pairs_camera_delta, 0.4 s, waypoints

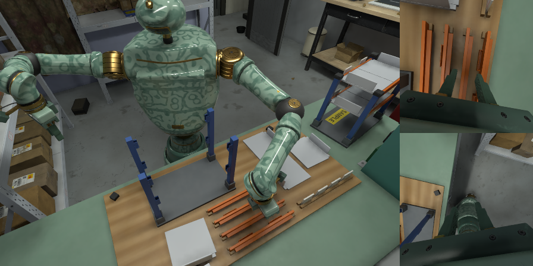R -505 5 754, 5 70 71, -81 -39 44, 36. L 224 265 750, 28 61 74, 37 65 -67, 39. Base. Camera 813, -5 -70 -71

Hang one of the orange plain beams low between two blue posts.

R: position x=+0 y=+0 z=+0 | L: position x=+14 y=+1 z=+11 rotation rx=+0.5 ry=-2.7 rz=-5.1
